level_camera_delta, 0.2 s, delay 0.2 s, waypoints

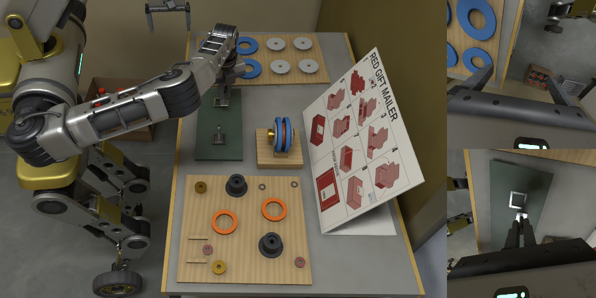R 5 819 816, 0 100 0, 92 0 39, 9. L -176 767 1074, 0 100 0, -100 0 -7, 110. Base. Camera 909, 0 80 60, 100 0 0

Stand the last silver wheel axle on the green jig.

R494503513500499500498 L500500500
